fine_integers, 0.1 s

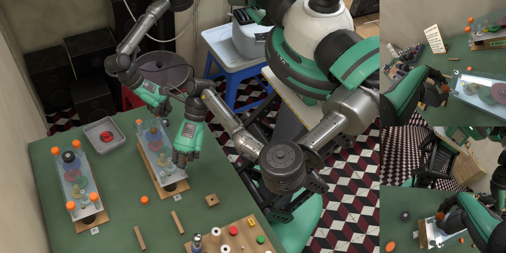R 424 -166 162, 1 1 -100, -79 61 0, 16, tips 16 29 124, 24 60 126, 6 61 125, -10 42 58, -22 41 52. L 424 37 163, 0 0 -100, -69 -72 0, 14, tips 15 -34 123, 24 -63 125, 6 -63 125, -10 -43 56, -22 -42 51. Base. Camera 664 627 1085, -26 -58 -77, -91 41 0
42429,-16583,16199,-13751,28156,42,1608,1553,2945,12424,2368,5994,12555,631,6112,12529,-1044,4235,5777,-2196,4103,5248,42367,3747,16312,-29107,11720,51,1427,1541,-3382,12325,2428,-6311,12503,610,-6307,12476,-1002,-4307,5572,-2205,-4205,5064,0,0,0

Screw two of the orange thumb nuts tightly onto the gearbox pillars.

42667,-16591,15762,-15836,27120,-34,80,1654,4036,12129,2268,5403,12358,597,5638,12356,-1044,4335,5577,-2168,4154,5126,42570,3659,15777,-29940,9401,59,35,1741,-5182,11725,2243,-5318,12201,582,-5295,12065,-1017,-4332,5567,-2169,-4206,5054,2,-1,2
